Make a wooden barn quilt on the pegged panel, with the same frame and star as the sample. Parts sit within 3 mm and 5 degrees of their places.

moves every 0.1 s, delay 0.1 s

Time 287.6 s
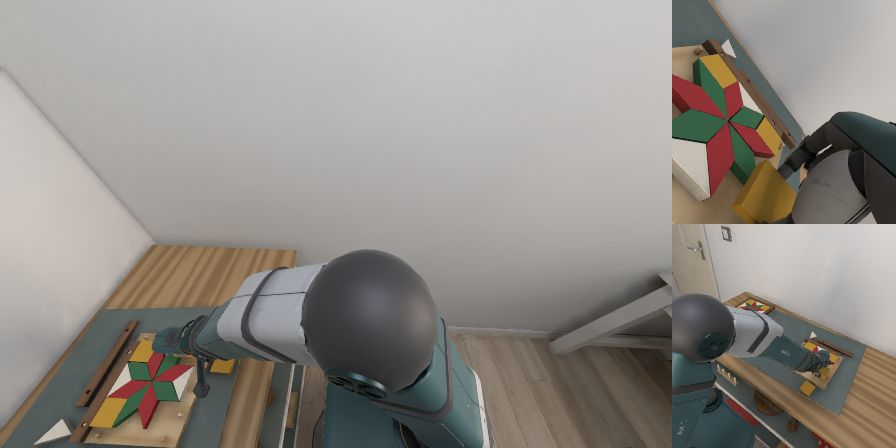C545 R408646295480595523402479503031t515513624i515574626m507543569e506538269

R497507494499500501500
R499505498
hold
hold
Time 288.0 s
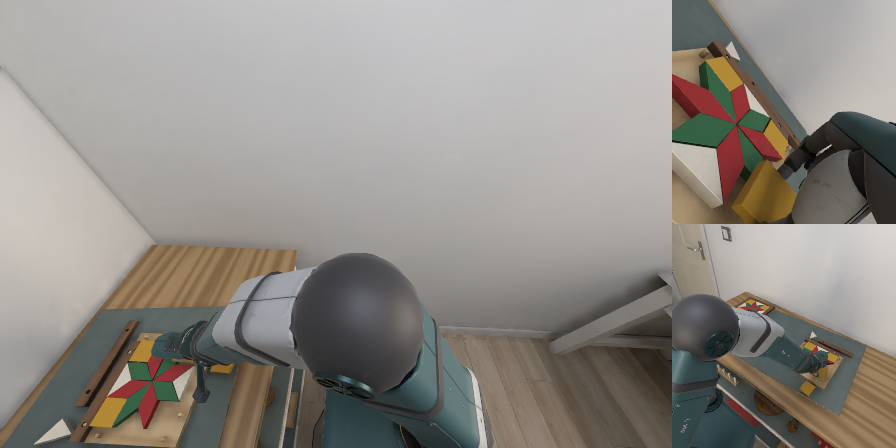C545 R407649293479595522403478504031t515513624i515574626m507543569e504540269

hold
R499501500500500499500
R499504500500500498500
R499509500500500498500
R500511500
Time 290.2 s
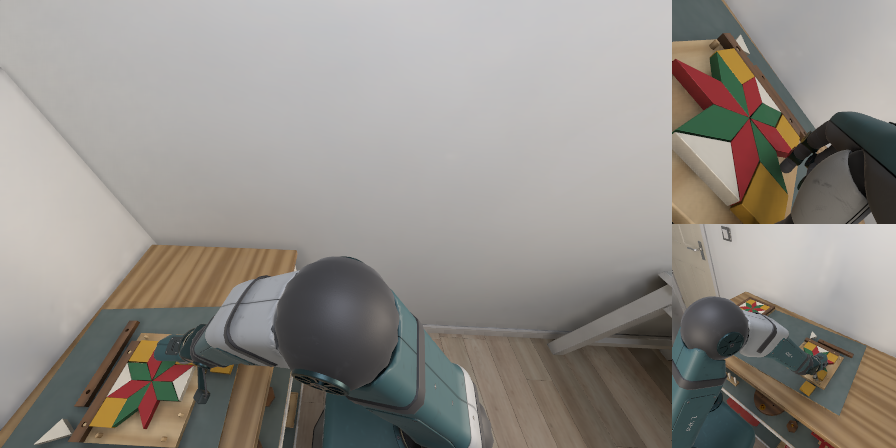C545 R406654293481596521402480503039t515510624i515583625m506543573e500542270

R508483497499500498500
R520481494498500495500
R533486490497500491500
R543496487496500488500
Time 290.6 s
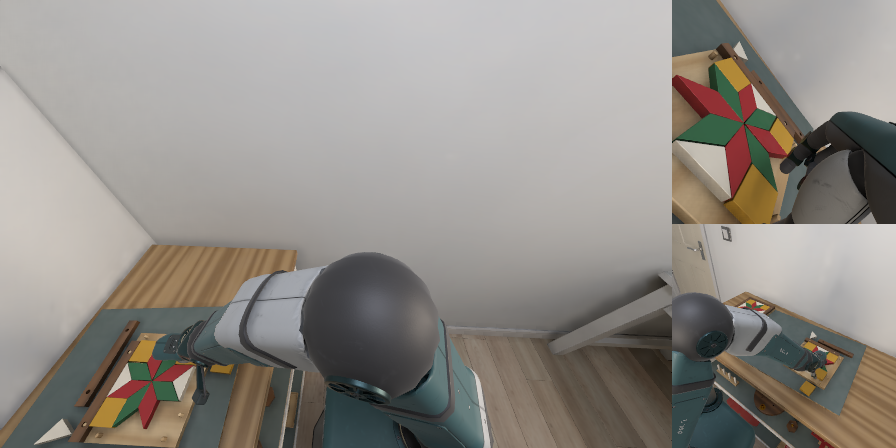C545 R413647291488597519401487504037t515511624i515582625m506543574e509537268

R542511487496501488500
R532525491497501491500
R518526495498500495500
R507515498
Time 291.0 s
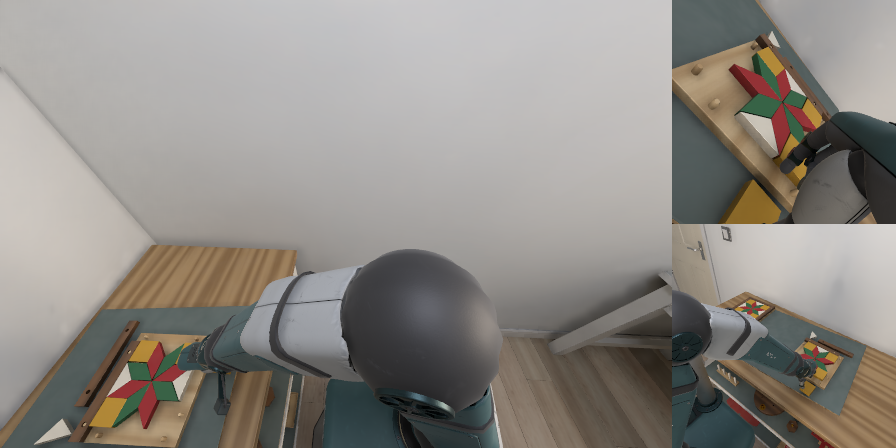C545 R426653287500599515400499505037t515511624i515582625m506543574e513535266

R502504499500500499500
hold
hold
R500507500498502500500t500504500i500495500
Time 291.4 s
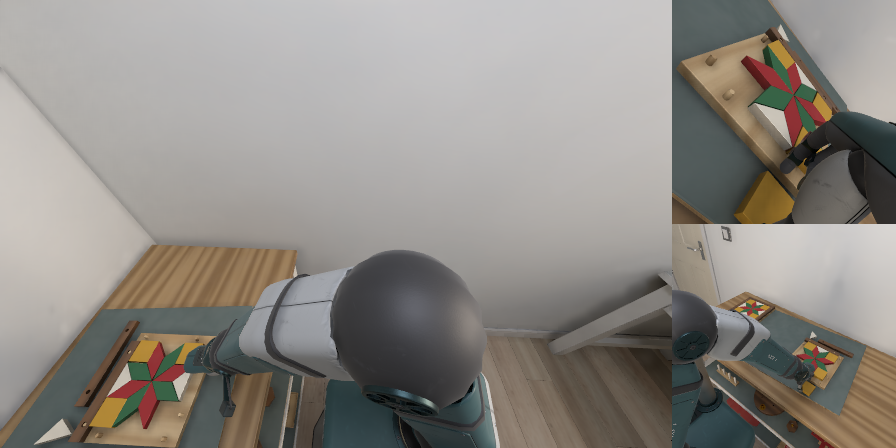C545 R427655286501599515400500505037t515511624i515582625m506543574e512536267

R500513500497504500500
R499511500t500504500i500495500
Rt500504500i500495500
R500500500t500499500i500496500
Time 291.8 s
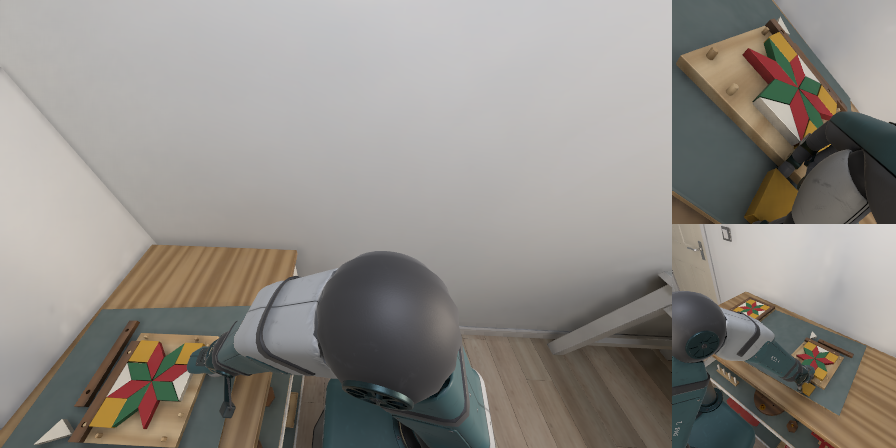C545 R427659286501599512400500508031t515514625i515577625m506543574e509537268

Rt500502500i500497500
Rt500503500m500500498
R501500500499501500500t500506500i500497500m501500497
R501500501497504501500
R500501501495508501500i500496499m500500497
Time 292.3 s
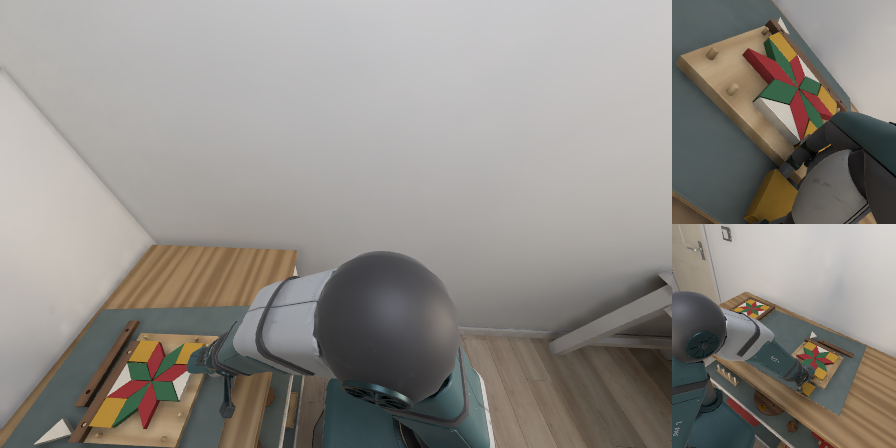C545 R427659286501599512400500509030t515515625i515576625m506543572e509537268

R500501502492511501500
R500501502491513501500t501504499m500501498
R501500502491513502500
R501500502492513503500
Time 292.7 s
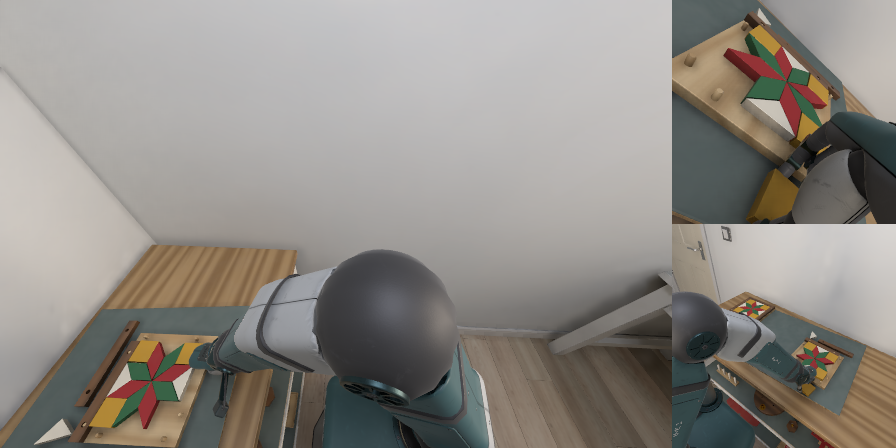C545 R427659286501600502403500523030t514515625i515576625m506544569e509537268

R501500502492512503500
R501498502493510503500
R500486501496506502500
R500474500
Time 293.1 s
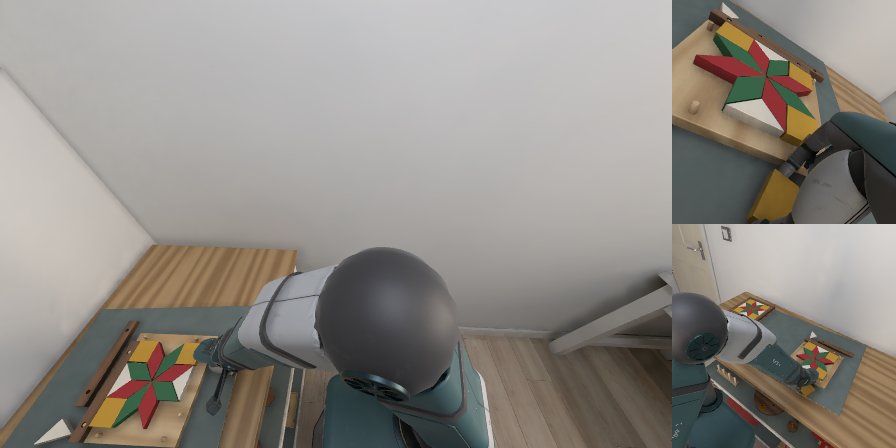C545 R427659287496600491408500539030t515515624i515576625m507544569e509537269

R500475500
R498484498500499500500
R487487486502494502500
R474485472505487505500
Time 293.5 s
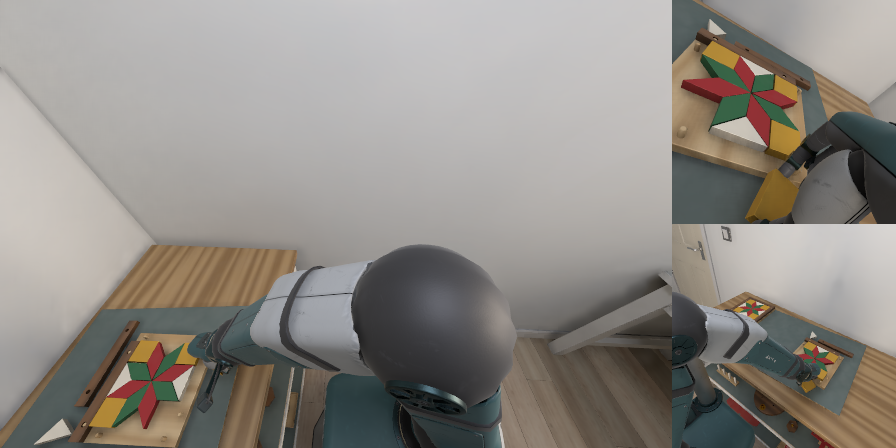C545 R427650286495599490409500541030t515515624i515576625m507544569e515534267

R465489458508482508500
R461497449508480510500
R464504448507481510500
R471507453506484508500
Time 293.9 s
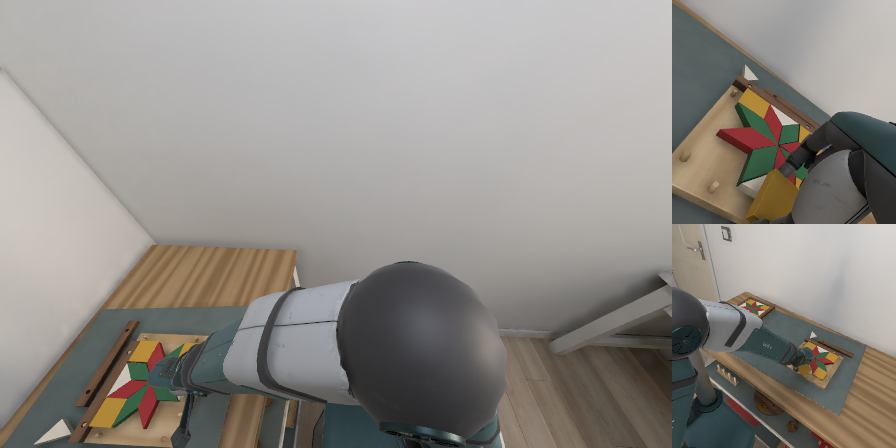C545 R414646272487599498403488519030t515515624i515576625m507544569e511535263

R484507470503490505500
R494506487501496503500
hold
hold
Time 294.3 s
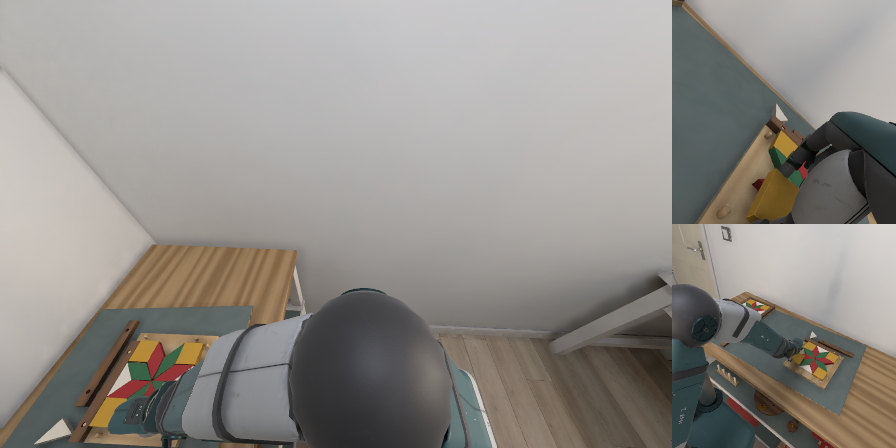C545 R406649259479598501402479503030t515515624i515576625m507544569e505539260

hold
hold
hold
R500502500499501500500
R499505500
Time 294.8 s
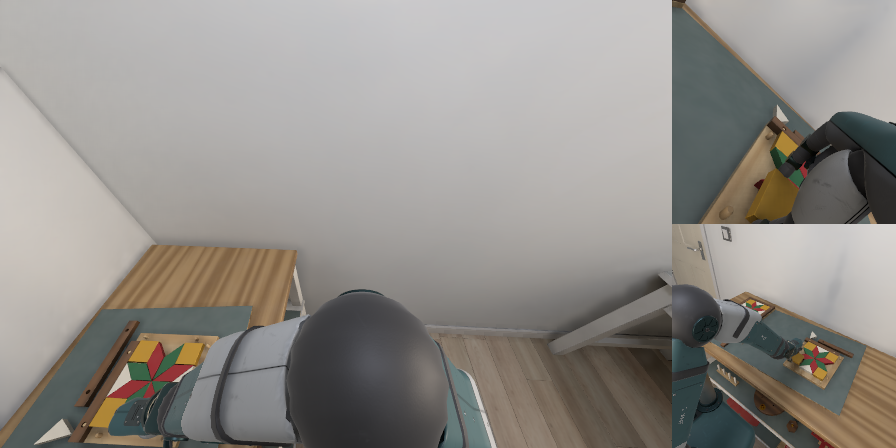C545 R406649259479598500402479503030t515515624i515576625m507544569e504539260

R499508500
R500510500
R500509500
R499506501
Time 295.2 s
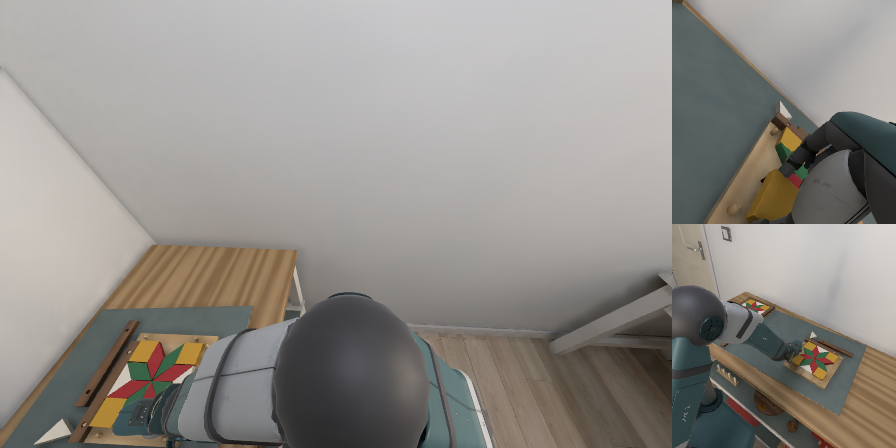C545 R406653259479598500402479504030t515515624i515576625m507544569e502540260

R499503502
R499502502
hold
hold
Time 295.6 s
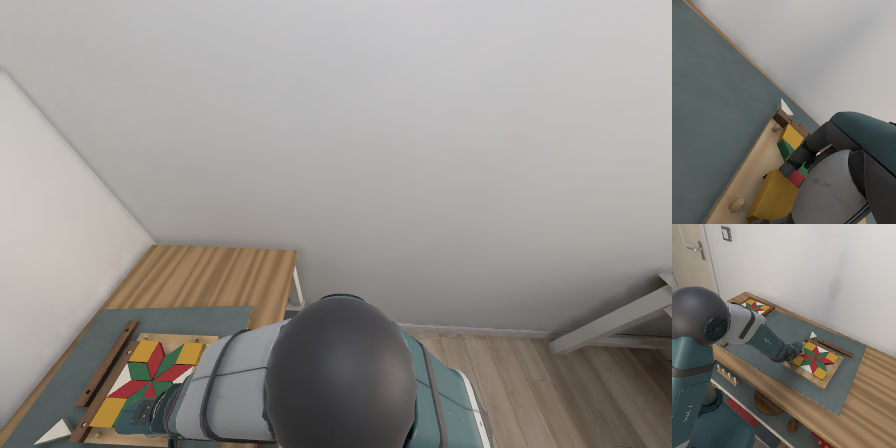C545 R405654260479598500402479504030t515515624i515576625m507544569e501541260

hold
Rt499503500
R501499500t500501500i500499500
Rt500499500i500501500
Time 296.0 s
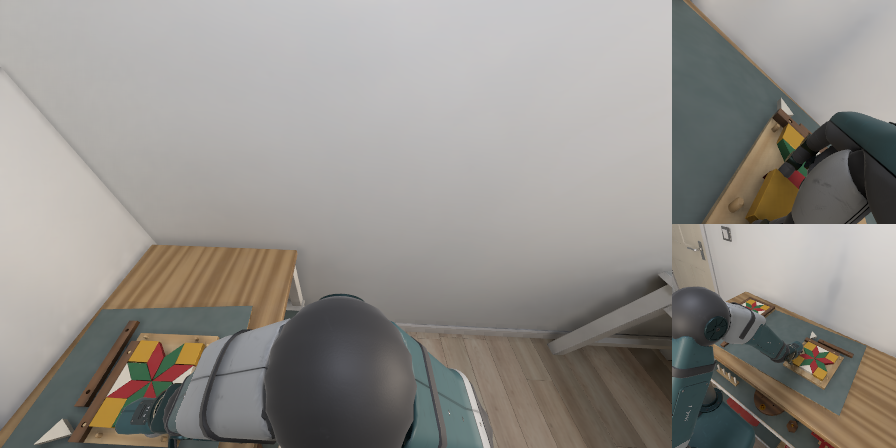C545 R405654260479598500402479504030t515515624i515576625m507544569e501541260

R500499500t500497500i500504500
Rt500496500i500504500
hold
Rt500499500i500503500m500500503
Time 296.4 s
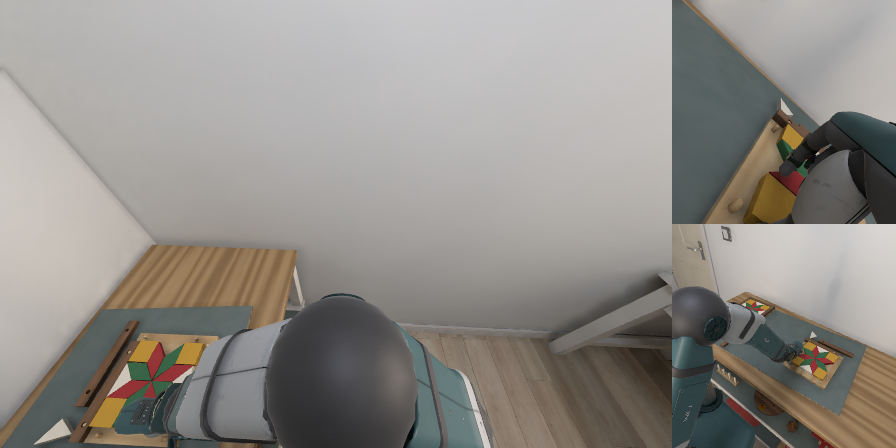C545 R405654260479598500402479504035t515512624i515579625m507544569e501541260

Rm500499504
R501499500m500499504
R501492500m500500503
R500483501
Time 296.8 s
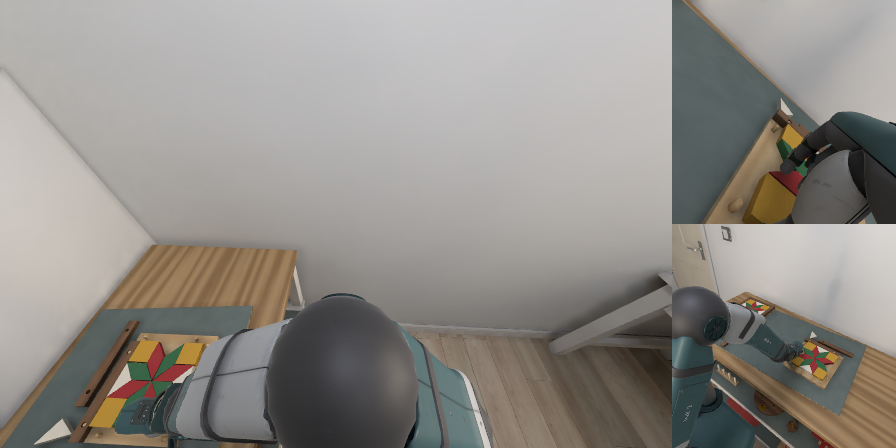C545 R405653260479598500402479504036t515511624i515582625m507543573e501541260

R499473505502499499500
R498466511504498498500
R498468525509496495500
R497476539514494493500
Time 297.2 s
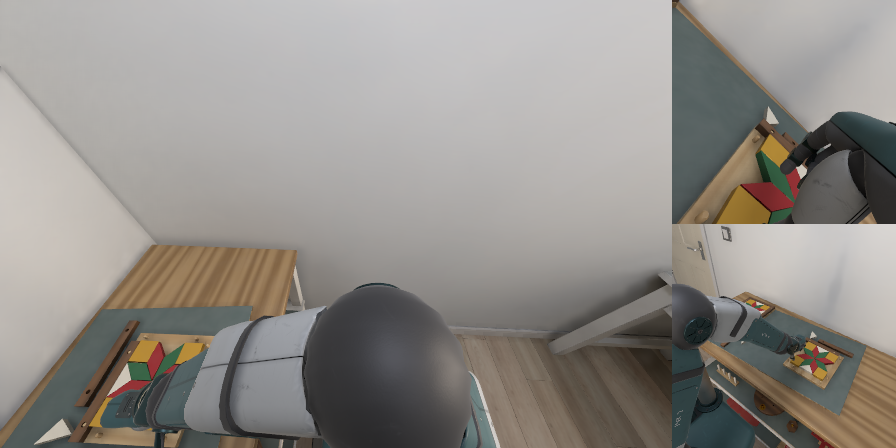C545 R404640265482598506402482500037t515511624i515582625m507544574e509536261

R497487548516492491500
R499495551517490491500
R502499548516490492500
R503501541513492494500
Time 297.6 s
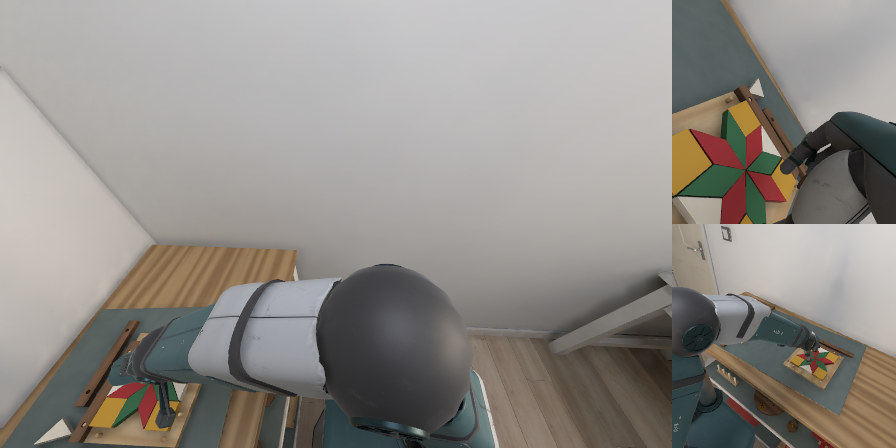C545 R404637283491596525401494486037t515511624i515582625m507544574e509537264

R502500526508495497500
hold
R501500503
hold
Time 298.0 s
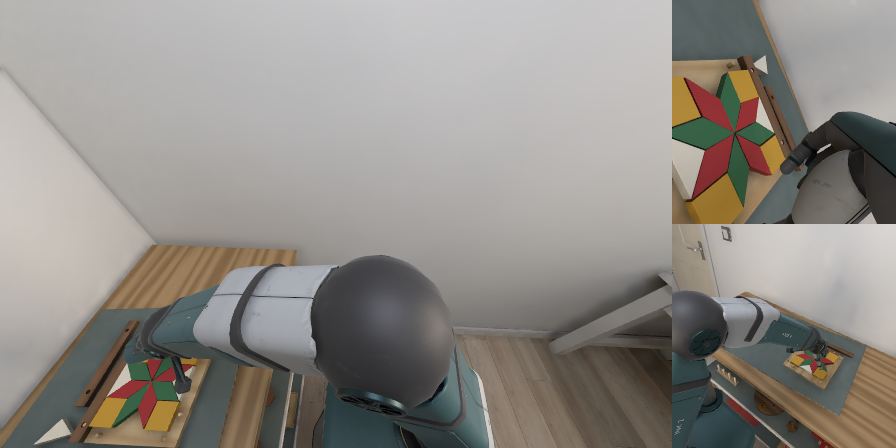C545 R405637292493594534402500480037t515511624i515582625m507544574e508537267

hold
hold
R480500501497502499500t500506500i500494500
R459500502495505499500t500512500i500488500
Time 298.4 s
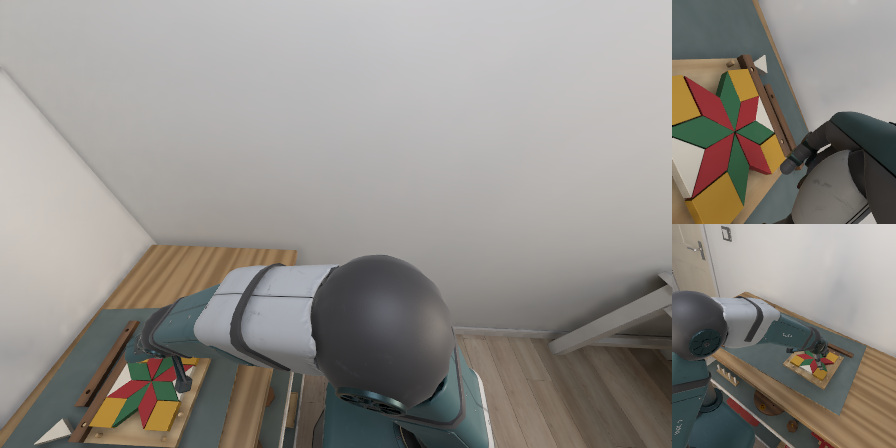C545 R404637292493594533402500480036t515511624i515582625m507544574e508537267

R443500502493506499500t500512500i500488500
R438500501493507499500t500501500i500499500
R436499500493507500500t501502500i501497500m500500498
R435501499493507500500t500503500i500497500m500500501
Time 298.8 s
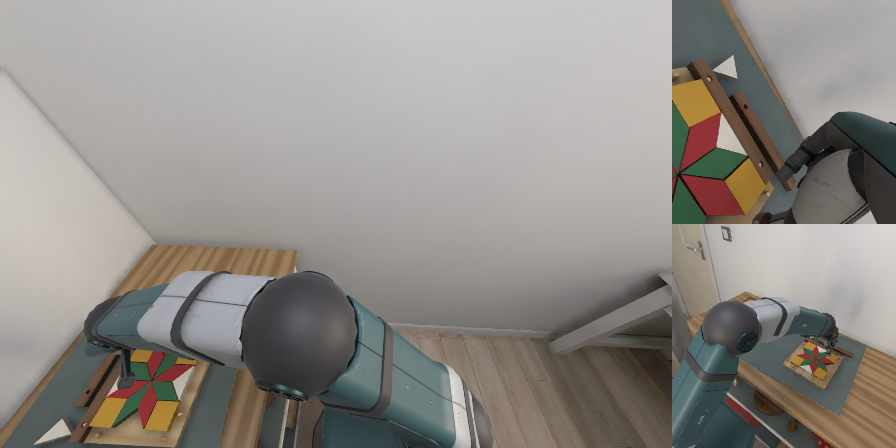C545 R378637292499597523400501490023t515520624i515573625m507544574e487552270

R437508497493507501500t500504500i500496500
R443518497494506501500t500501500i500501500
R459532497496504501500t500504499i500497499m500500499
R476541498497503501500t500499500i500501500m499500500
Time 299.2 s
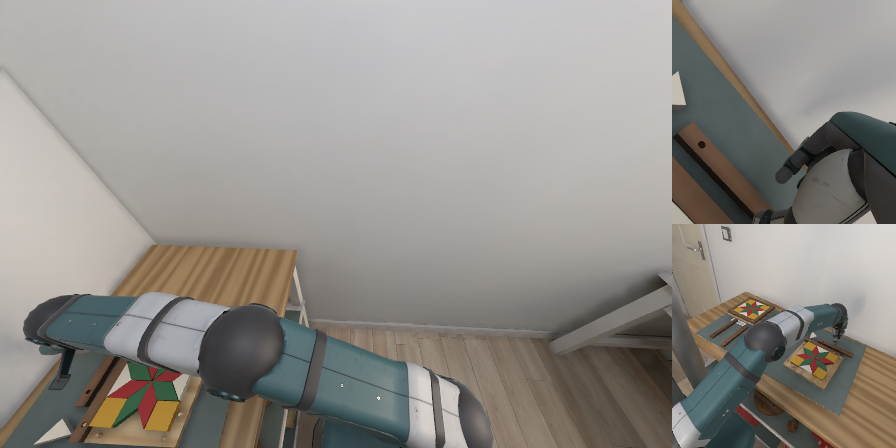C545 R357642291501599515400501498019t515523624i515570625m507544575e473570272

R490535498t500503500i500497500m500500499
R497523499t500502500i500498500m500500497
R500510500
Rt500499500i500502500m500500501
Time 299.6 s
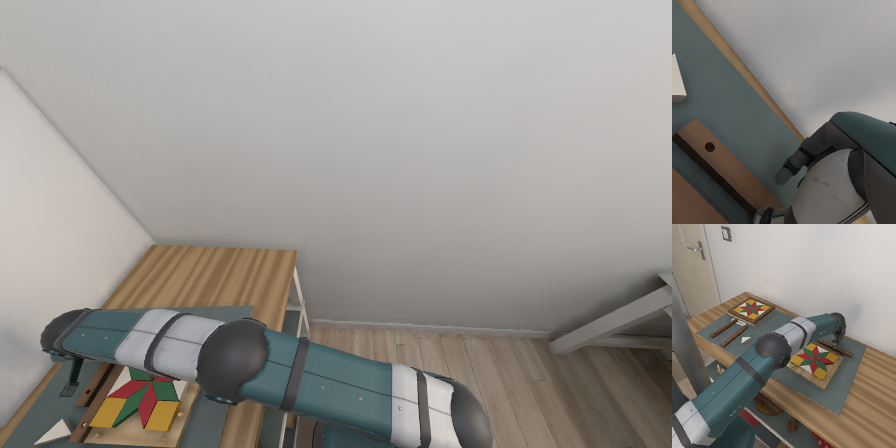C545 R353655291501599513400501500015t515526624i515567625m506544572e467582272

R500500500t500499500i500502500
hold
hold
hold
R501506500t500504500i500497500
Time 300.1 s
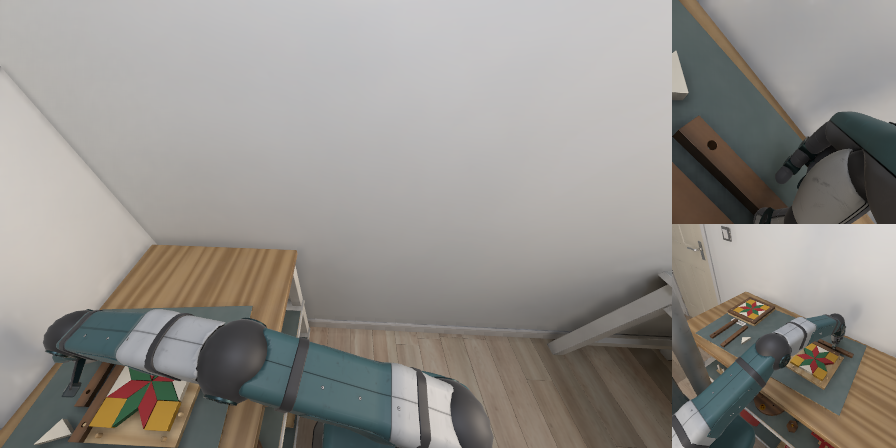C545 R353655291500599513400500500016t515525624i516569625m506544574e467583272

R501512500
R500511500t500504500
R500504500t500504500i500497500
R500500500
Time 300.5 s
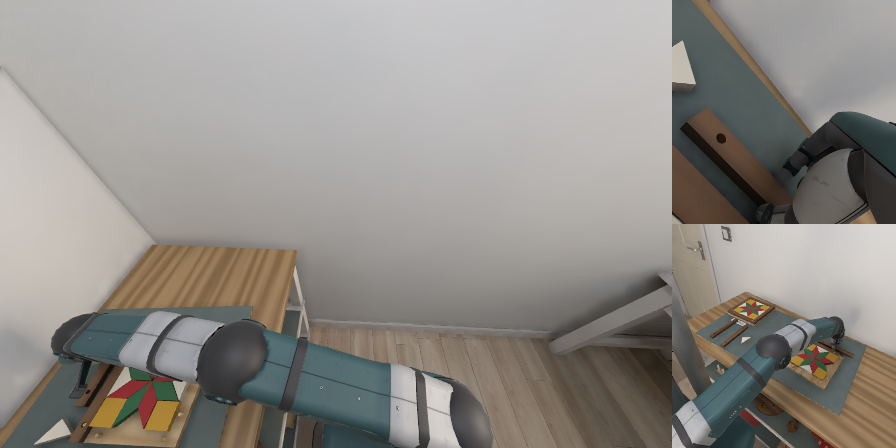C545 R353659291500599513400500500011t515529624i516566625m506544574e466584272

R500497500t500499500i500502500
R500485500t500502499i500498499m500500499
R500472500m500500497
R501473500i500497500
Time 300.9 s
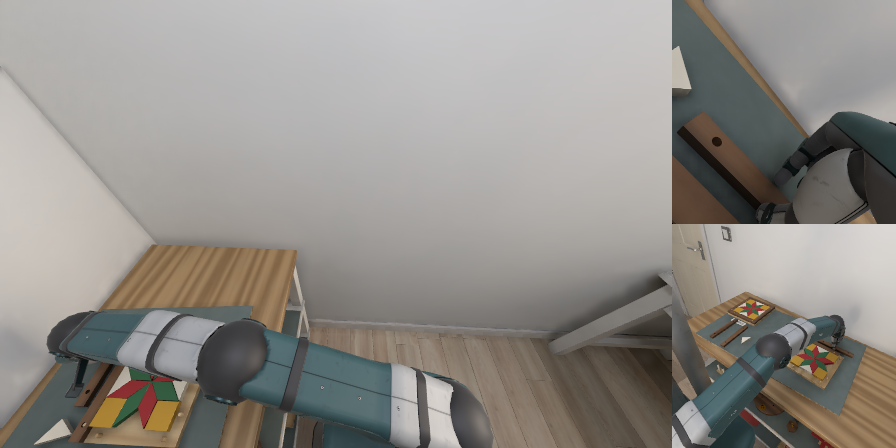C545 R353655291500599513400500500010t515530624i516566625m506544574e467583272

R504484499t500502500m500500497
R519488497500500501500t500502501m500500503
R539487494500500502500i500498501
R556489491500501503500t500502501i500497501
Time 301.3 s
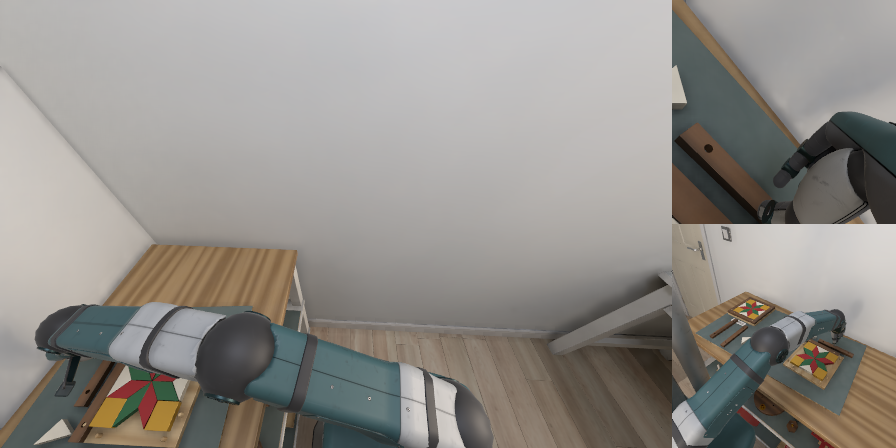C545 R358648290499599513400499500006t516533624i516564625m507544572e470575272

R564496489500501503500t500504500i500496500
R550500491t499505500i500494500
R525500496t499505500i500494500
Rt500505500
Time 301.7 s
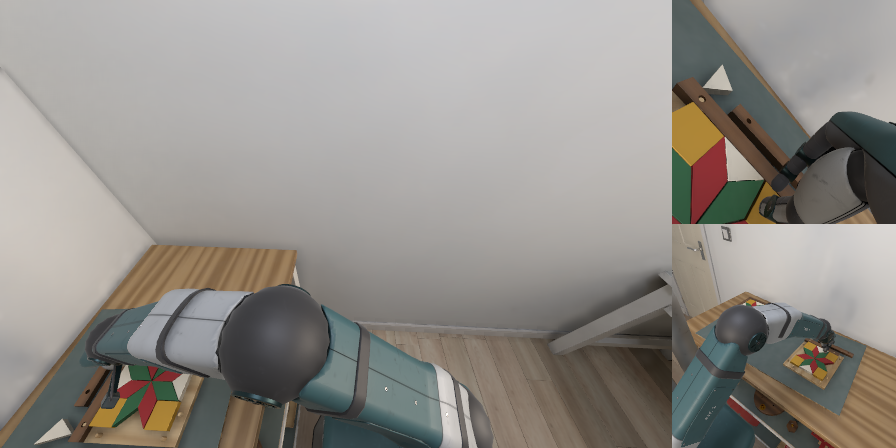C545 R379646286495599514400495501000t515537625i516558626m507544575e486552269

Rt500505500i501494500
Rt500502500
Rt500504498i501494498m500500498
R492500501t500503499
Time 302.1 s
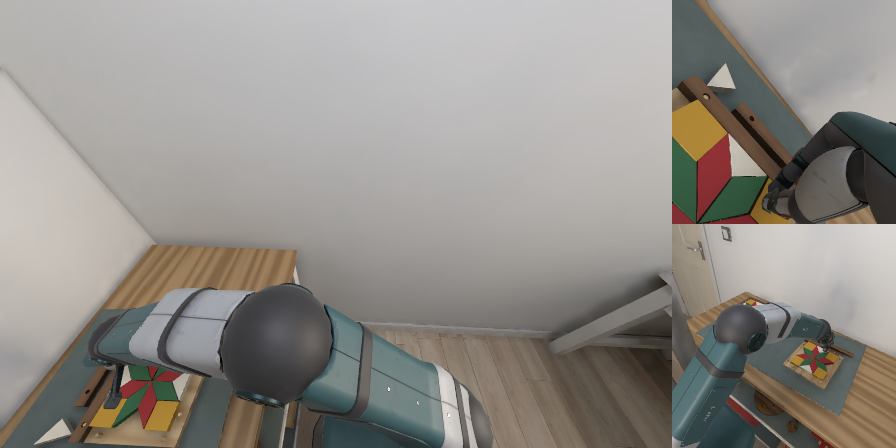C545 R379646286496599514400496501000t515541625i517553626m507544574e487552269

R477500504500500499500t500496500i499504500m500500499
R461501507500499498500t500488500i499512500m500500501
R449502509500499498500t500485500i499515500
R449506508500499498500
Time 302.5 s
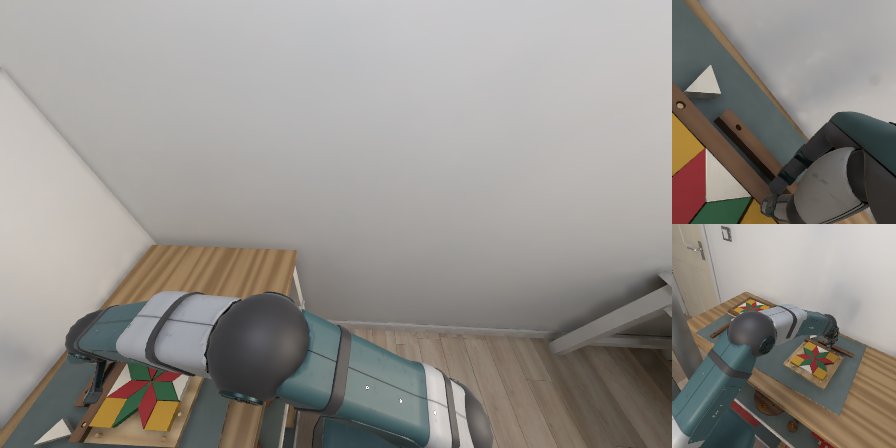C545 R365646289498599514400498500006t515532624i516562625m507544574e477564271

R458514507
R472521505500500499500
R486521502
R496514500
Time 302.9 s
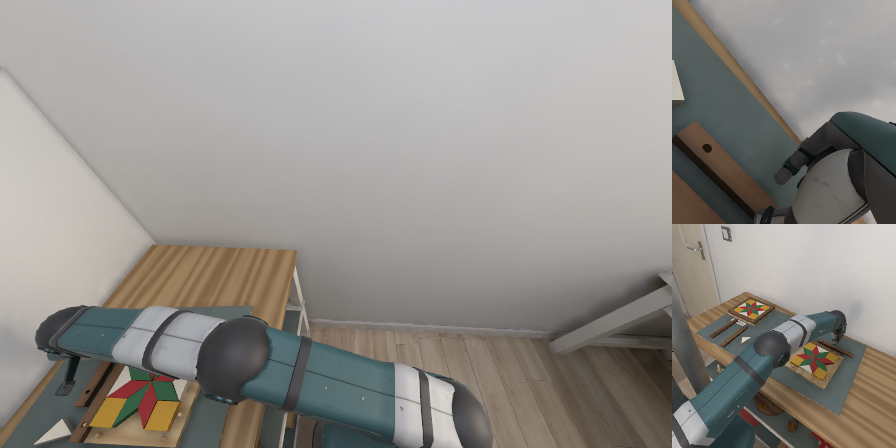C545 R353653291501599513400501500015t515526624i515568625m507544574e467583272

R500506500
hold
hold
hold
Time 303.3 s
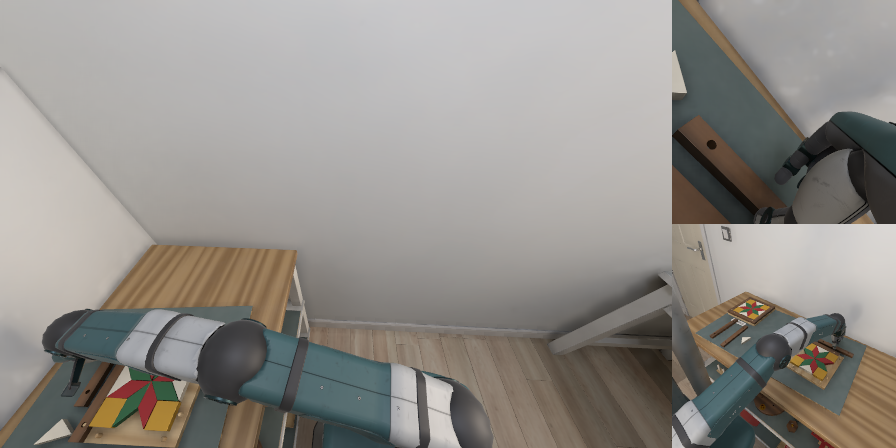C545 R353655291500599513400500500016t515526624i515568625m507544574e466583272

hold
R501505499
R501510499
R501510500
R500507500
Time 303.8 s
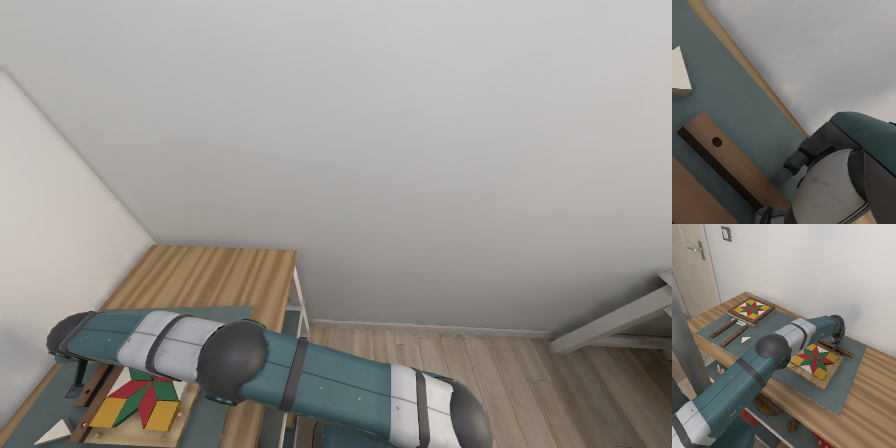C545 R353658291500599513400500500016t515526624i515568625m507544574e466584272

hold
hold
hold
Rt500505500i500495500
hold
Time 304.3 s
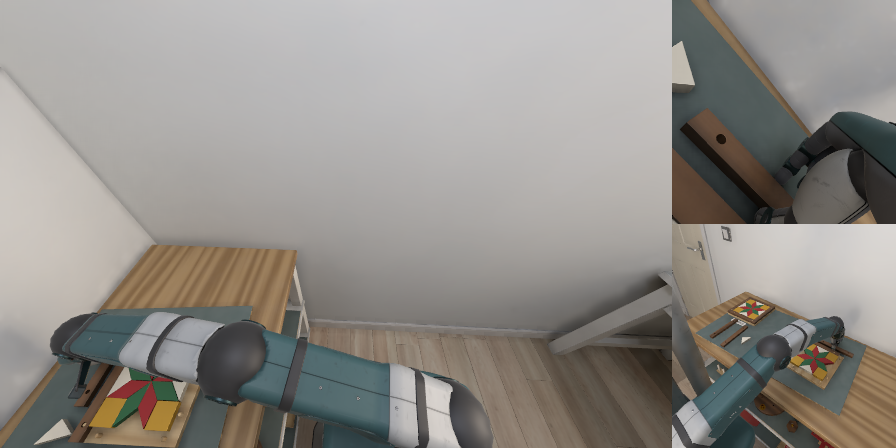C545 R353659291500599513400500500015t515526624i515568625m507544574e466584272

Rt500505500i500495500
Rt500499500i500499500
Rt500503499i500496499m500500499
Rm500500497
Rt500505499i500495499
Rm500500497
Rm500500497
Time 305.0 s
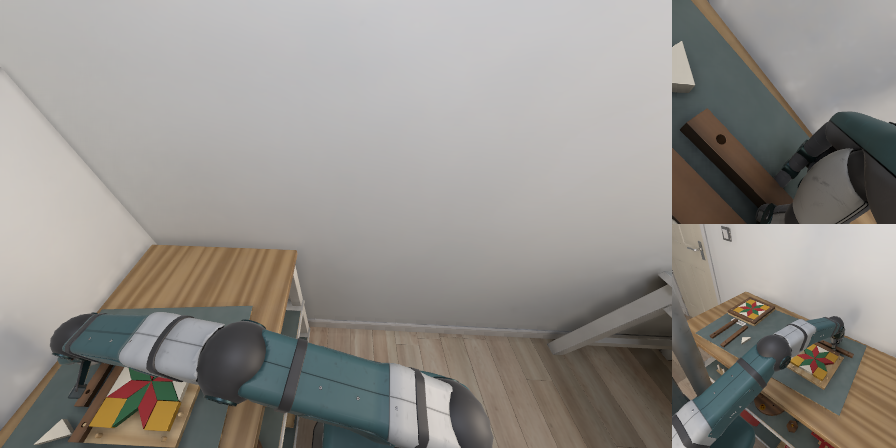C545 R353659291500599513400500500010t515529624i515564625m507544572e466584272

hold
R500498500
R500485500
R501472500
R501473500
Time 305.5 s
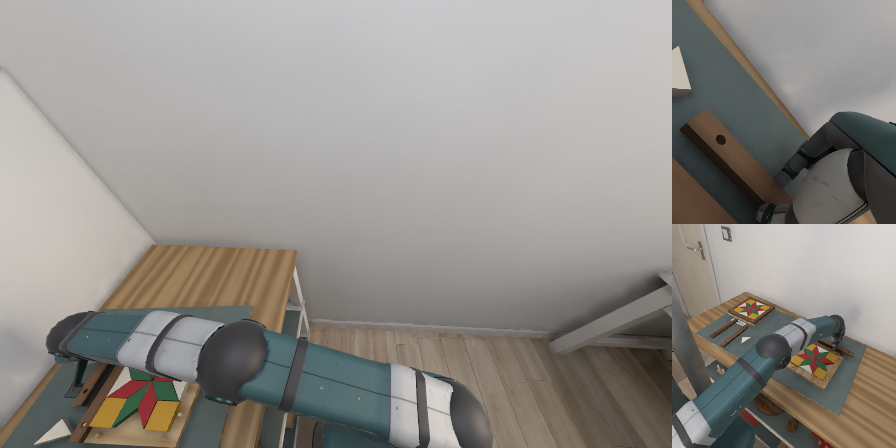C545 R353653291500599513400500500010t515529624i515564626m507544569e467582272

R504483500
R518488497500500501500
R539486494500501502500
R557489490500501503500
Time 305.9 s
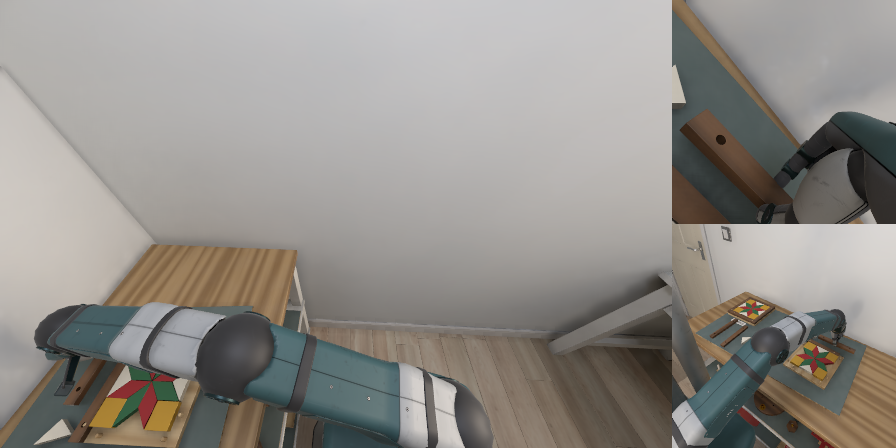C545 R358648290499599513400499500010t515529624i515564626m507544569e470576272

R565495489500501503500
R568500489500501502500
R569500489500501502500
R569501489500501502500
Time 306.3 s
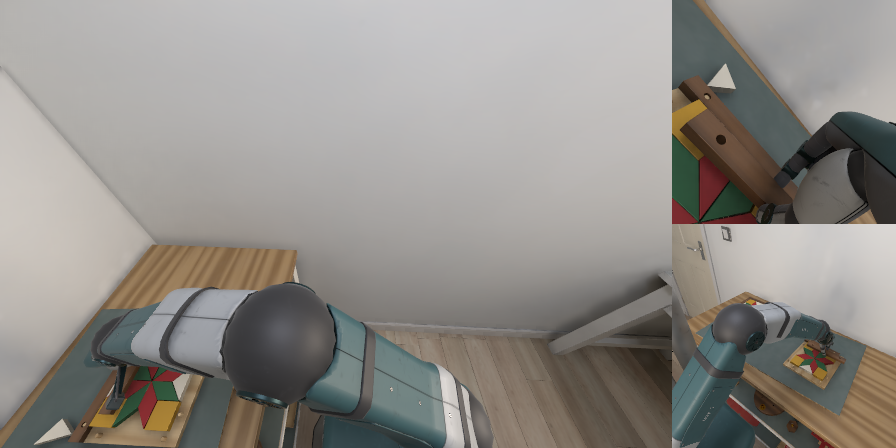C545 R384646286494599514400494502010t515529624i515564626m507544569e488551269

R567502489500501502500
R561505490500501502500
R551507491
R531508495500501500500
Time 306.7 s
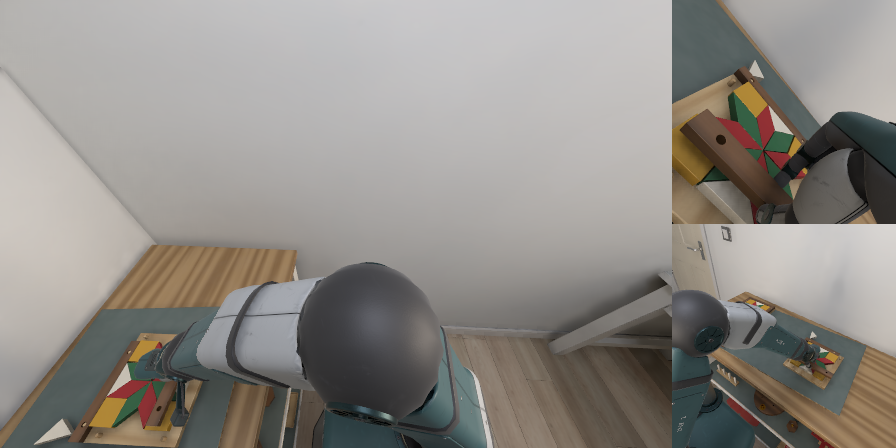C545 R410647281490599514401490503010t515529624i515564626m507544569e506538266

R511507498
R501505500
hold
hold
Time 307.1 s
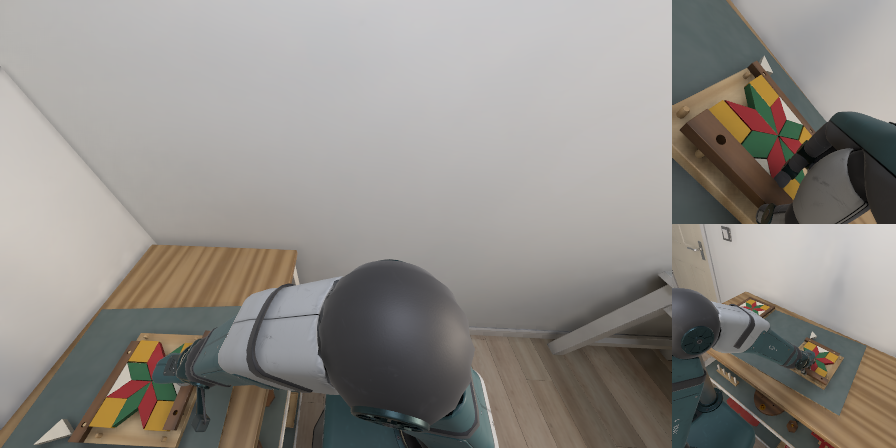C545 R415649281490599514401490503010t515529624i515564626m507544569e509536265

R500500500500500500500
hold
hold
R499503499
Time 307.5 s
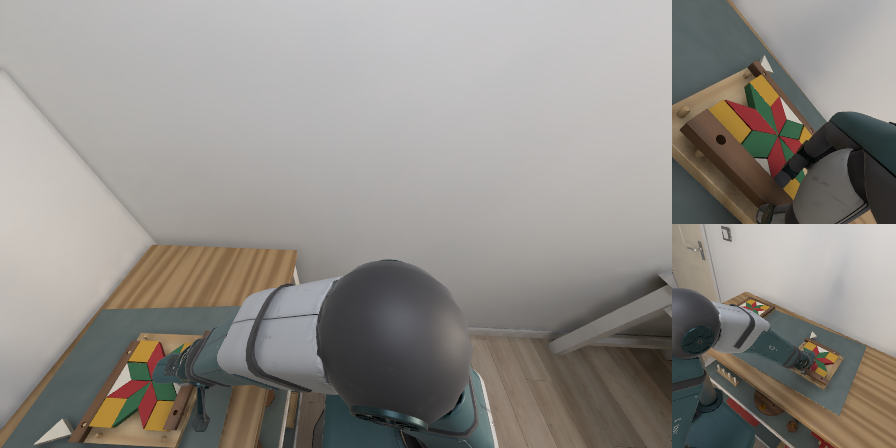C545 R415650281490599514401490503010t515529624i515564626m507544569e509537265

R498505499
R499504499
R500501500
hold
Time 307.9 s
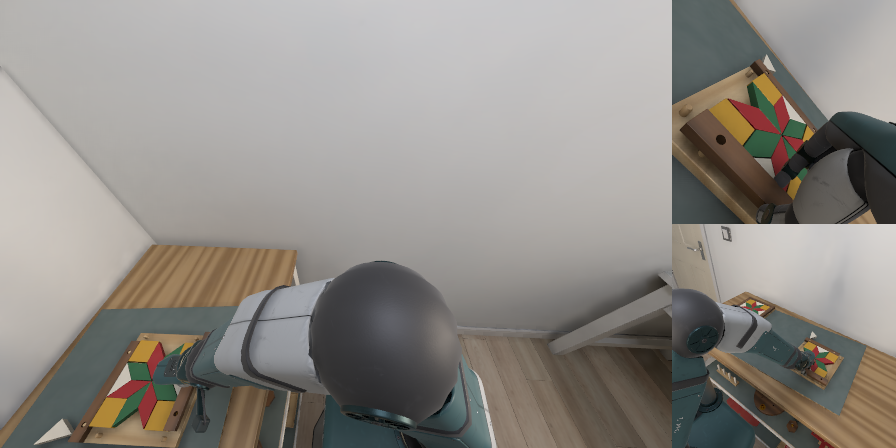C545 R415651280490599513401490503010t515529624i515564626m507544569e508537265

hold
hold
R500501500499501500500
R500503500
R499504500
